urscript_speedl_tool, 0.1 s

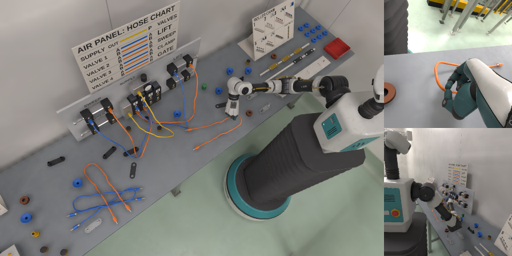R 417 1397 761, 17 98 7, -10 9 -99, 0, tips 15 37 107, 19 50 109, 7 45 63, -10 43 56, -22 42 51. Base. Camera 2301, 10 90 43, 99 -11 0

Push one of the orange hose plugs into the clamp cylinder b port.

speedl(in_tool([0.022, -0.059, 0.088, -0.21, 0.23, -0.20]), a=5)
rq_move(254)
set_thumb([0.000, -0.020, 0.010])
set_index([0.000, 0.015, 0.010])
set_middle([0.000, 0.000, 0.000])
set_ring([0.000, 0.000, 0.000])
set_little([0.000, 0.000, 0.000])
set_base([0.000, 0.000, 0.00])
